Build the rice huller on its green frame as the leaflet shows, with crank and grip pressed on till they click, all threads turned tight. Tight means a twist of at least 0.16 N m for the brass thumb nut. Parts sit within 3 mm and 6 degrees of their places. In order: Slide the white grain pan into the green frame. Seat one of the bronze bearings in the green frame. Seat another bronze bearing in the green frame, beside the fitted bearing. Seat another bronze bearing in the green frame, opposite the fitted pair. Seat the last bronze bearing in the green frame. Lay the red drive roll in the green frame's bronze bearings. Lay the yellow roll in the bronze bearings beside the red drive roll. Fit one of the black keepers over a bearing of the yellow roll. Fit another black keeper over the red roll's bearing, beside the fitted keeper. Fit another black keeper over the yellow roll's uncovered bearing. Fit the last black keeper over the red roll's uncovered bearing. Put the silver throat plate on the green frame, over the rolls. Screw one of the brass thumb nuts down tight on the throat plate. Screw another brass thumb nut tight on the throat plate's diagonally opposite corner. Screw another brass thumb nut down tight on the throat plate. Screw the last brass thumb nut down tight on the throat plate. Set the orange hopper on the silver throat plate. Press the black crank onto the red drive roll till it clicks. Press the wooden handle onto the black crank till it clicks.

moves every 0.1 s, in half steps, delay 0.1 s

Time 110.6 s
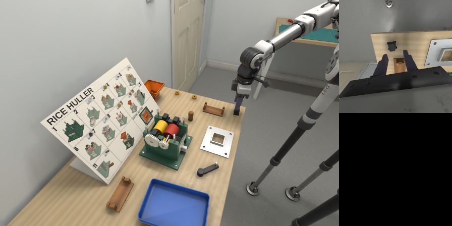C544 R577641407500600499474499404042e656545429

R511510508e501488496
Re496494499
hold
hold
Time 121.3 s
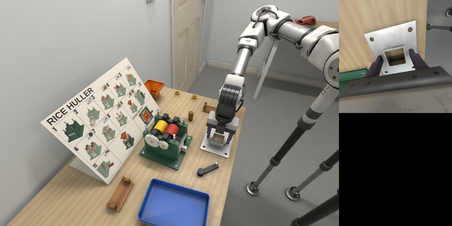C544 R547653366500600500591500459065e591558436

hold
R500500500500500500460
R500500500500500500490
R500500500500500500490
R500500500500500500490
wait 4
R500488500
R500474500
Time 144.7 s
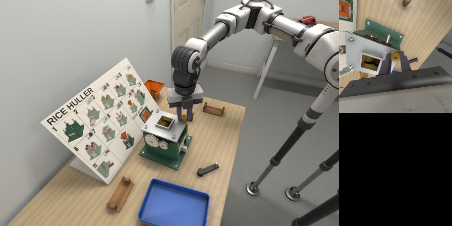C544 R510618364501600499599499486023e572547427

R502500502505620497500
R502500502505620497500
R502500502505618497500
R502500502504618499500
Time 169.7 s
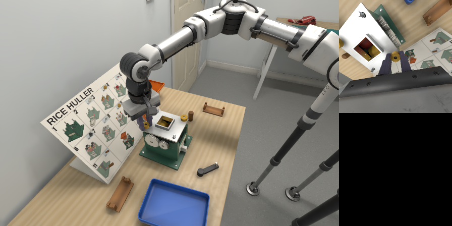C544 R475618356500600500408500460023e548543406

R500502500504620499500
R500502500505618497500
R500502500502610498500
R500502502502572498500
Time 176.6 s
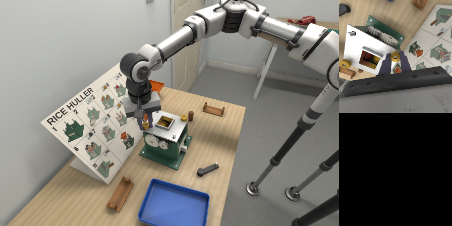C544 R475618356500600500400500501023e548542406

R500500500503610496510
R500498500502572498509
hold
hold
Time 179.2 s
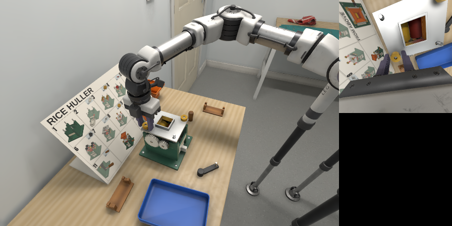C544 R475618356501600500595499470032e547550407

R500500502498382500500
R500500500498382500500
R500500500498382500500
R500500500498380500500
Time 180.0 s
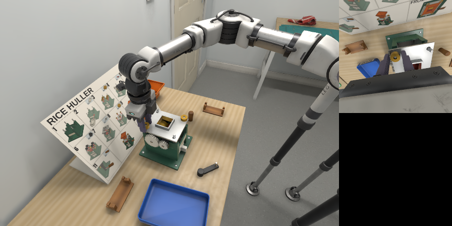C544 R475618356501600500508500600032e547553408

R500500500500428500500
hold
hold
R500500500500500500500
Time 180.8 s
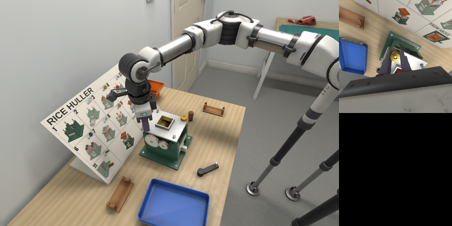C544 R475618356501600500488500599023e547554408

R500500502502614500500
R500500502502618500500
R500500502504618501500e500500500
R500500502504620499500
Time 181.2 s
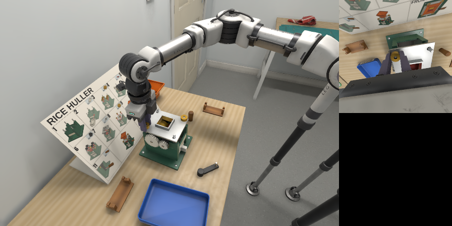C544 R475618356501600500565500576023e547553408

R500500502502620498500
R500500502502618498500
R500500502504618499500
R500500502504620499500
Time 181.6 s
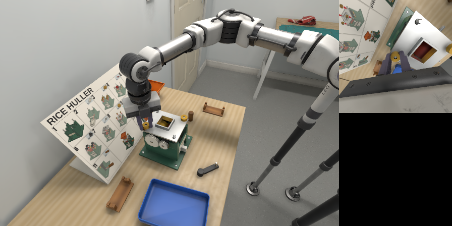C544 R475618356501600500600499502023e547552408

R500500502502620498500
R500500502502618498500
R500500502502618498500
R500500502502620498500
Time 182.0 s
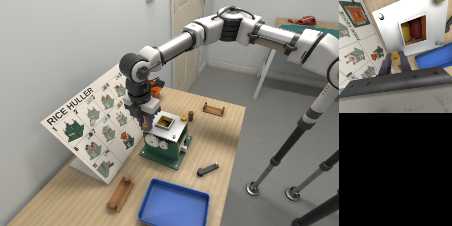C544 R475618356501600500568499427023e547550407

R500500502502620498500
R502500502504618499500
R502500502504618499500
R500500502502618498500
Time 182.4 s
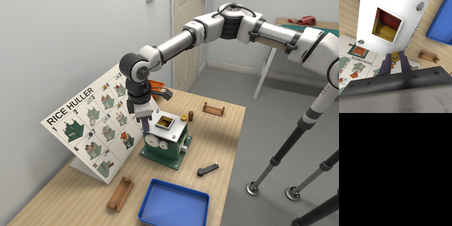C544 R475618356501600500500500400023e547547407

R500498502502618498500
R500498502504620499500
R500498502504620499500
R500498502504618499500
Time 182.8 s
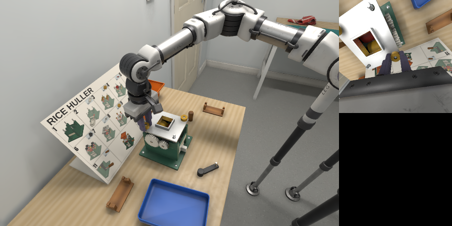C544 R475618356501600500425500434023e547544406

R500498502502618498500
R500498502502618498500
R500498502502620498500
R500498500502612498510e496488491
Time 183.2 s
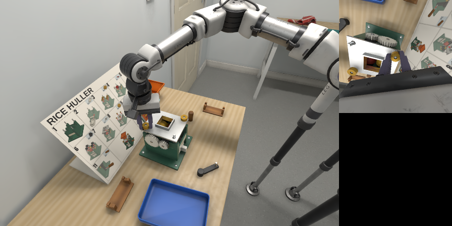C544 R475618356500600500401500511023e548541405

R500498500502572498509
R500498502502528498500
hold
hold
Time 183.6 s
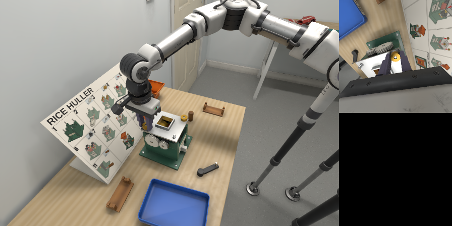C544 R475618356500600500415500552033e547540405

hold
R500500498500492498500
R502500498500450500500
R500500500498404500500
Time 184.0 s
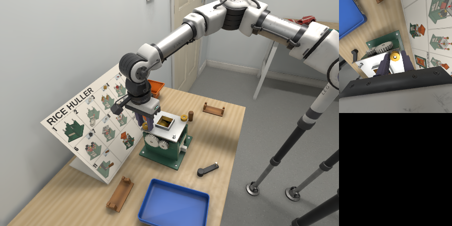C544 R475618356501600501408500540032e547540405

R500500502498380500500
R500500500498374500500
R500502500498374500500
R500500500498374500500
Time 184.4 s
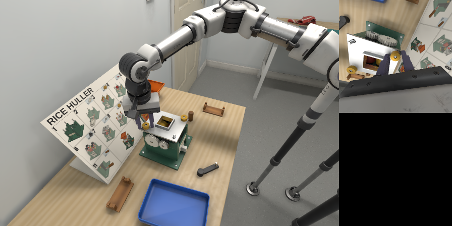C544 R475618356501600500406501466032e547544406

R500500500498374500500
R500500500498374500500
R500500500498374500500
R500500500498374502500
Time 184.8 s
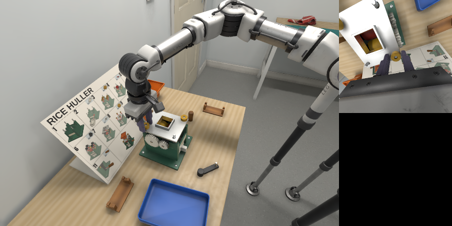C544 R475618356502600500468501405032e547547407

R500500500498374502500
R500500500498374500500
R500500500500374500500
R500500500500382500500
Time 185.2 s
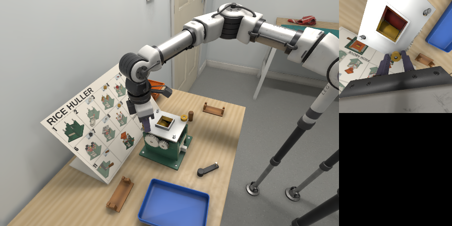C544 R475618356501600501563500423032e547549407

R500500500498424500500
R500500500498470500500
hold
hold
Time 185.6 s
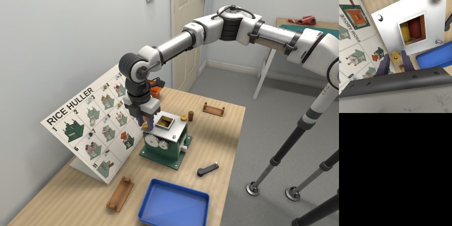C544 R475618356501600500586499448032e547550407

R500500500500500500468
hold
hold
hold
hold
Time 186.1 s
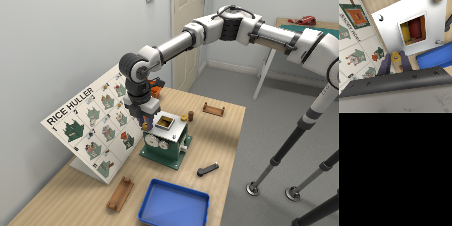C544 R475618356501600500586499449023e547550407

hold
R500500500500508500500
R500500500502542500500
R500500500502578500500
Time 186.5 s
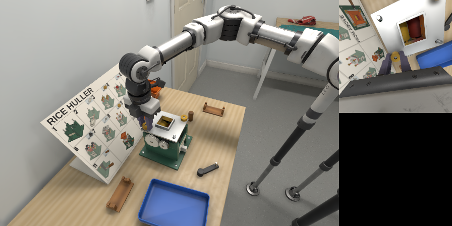C544 R475618356501600500574499433023e547549407

R500500500502598500500
R498500500502602500500
R498500500502602500500
R498500502504602501500
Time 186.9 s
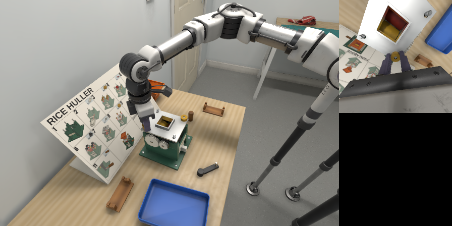C544 R475618356501600500520500402023e547548407

R498500502504602499500e500496498
R498500502504602499500
R498500502504602501500
R498500502504602501500
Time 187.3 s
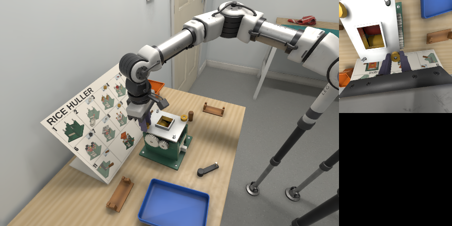C544 R475618355501600500450500413023e547547407

R500500502504602501500
R500500502504602499500
R499500504502604498500
R499500504502598498500
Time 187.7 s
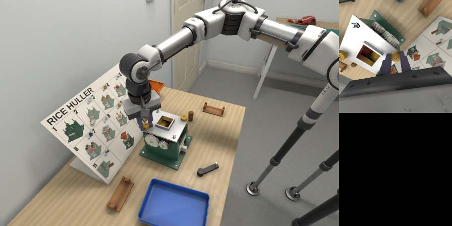C544 R475618355501600500403500477023e547544406

R499500504502564498500
hold
hold
hold
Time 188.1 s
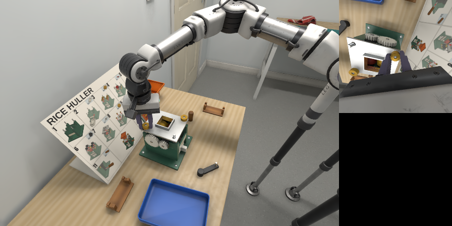C544 R475618356501600500400501494024e547543406

R500500500502504500510
R500500500502504500508
hold
hold
hold
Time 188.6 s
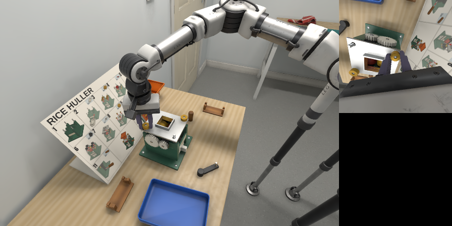C544 R475618356501600501400501495033e547542406

hold
R500492500
R500478500
R500464500
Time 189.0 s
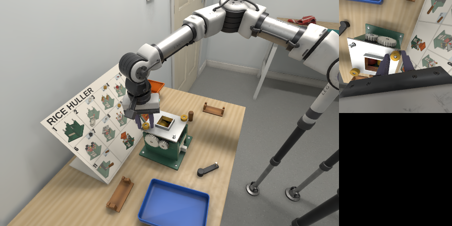C544 R475616356501600501400501496032e547541405

R502456500
R500462500
hold
hold
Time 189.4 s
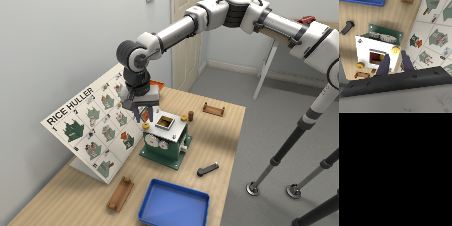C544 R475609356501600501400501496032e548538405

hold
R500500500
hold
B499497500
B497492500
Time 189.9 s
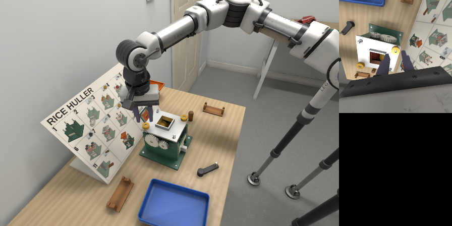C544 R475610356501600501400501496032e548538405

B496486500
B494480500
B492474500
B491469501
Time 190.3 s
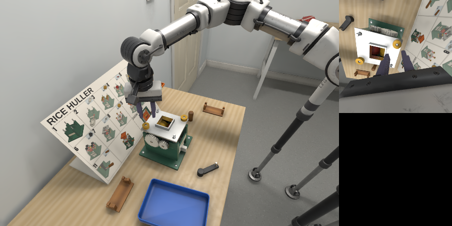C544 R478610363501600501400501496032e551538413

B490466501
B489463501
B487460500
B487457500
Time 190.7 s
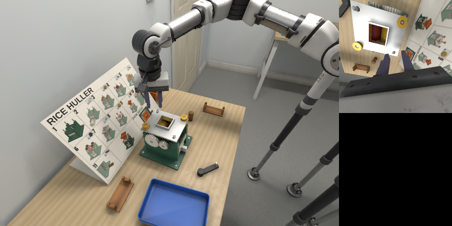C544 R485610380501600501400501496032e557538427

B487456501
B487455501
B486456501
B487458500
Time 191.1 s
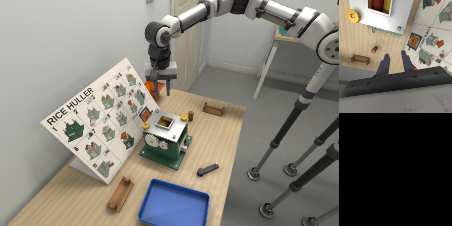C544 R491610395501600501400501496032e564538445

B488460501
B489462501
B489466501
B491470500
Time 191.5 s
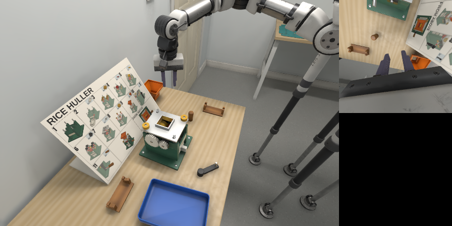C544 R498609412501600501400501495032e570538460

B492475500
B494480500
B496486500
B498492500
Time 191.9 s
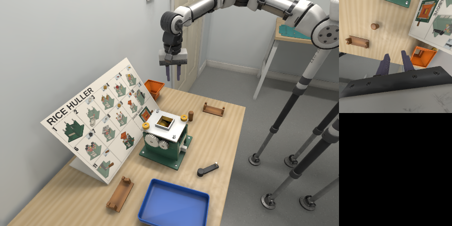C544 R501609419501600501400501495032e574538469

B499497501
B501496503
B503491505
B504485509
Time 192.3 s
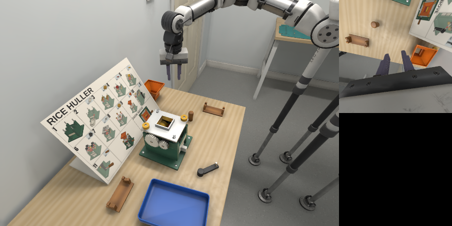C544 R501609419501600501400501495032e573538470

B506480512
B507475516
B509470518
B510466521
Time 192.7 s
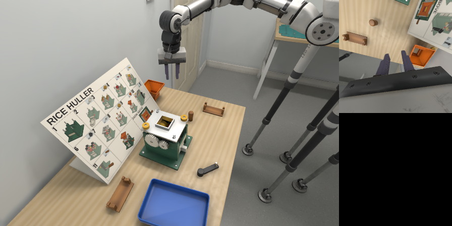C544 R498609421501600501400501490032e569538474

B511463523
B512460525
B513458526
B514456527
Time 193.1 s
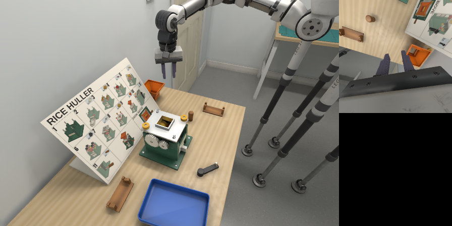C544 R494609423501600501402501483032e561538481

B514456527
B514456527
B513456527
B513457526
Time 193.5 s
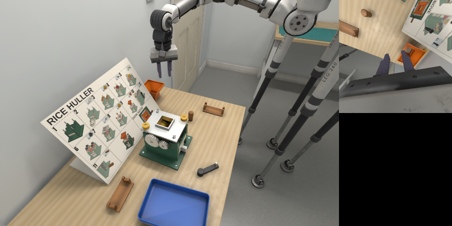C544 R489609425501600501403501476032e551538489

B512460525
B512463523
B510466522
B509469519
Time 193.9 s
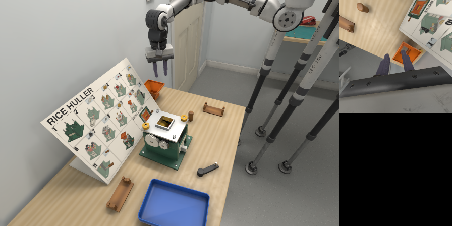C544 R485609427501600501405501469032e542538494

B508473516
B507478513
B505484511
B503489507
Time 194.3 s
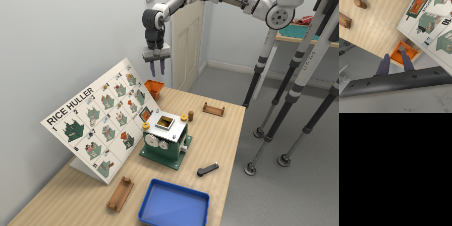C544 R482610428501600501406501465032e537538497

hold
hold
hold
hold
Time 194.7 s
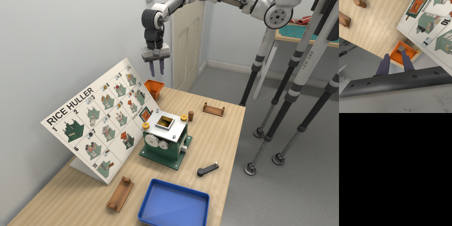C544 R482609428500600501406501465032e536538498

hold
R495500513500504500500
R490500531500508500510
R480500561500516500500
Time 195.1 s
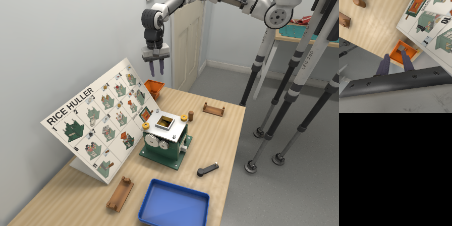C544 R481609432501600501405501469032e537538499

R473504589498522500500
R467516610498528502500
R464536615500530502500
R469562600500526502500
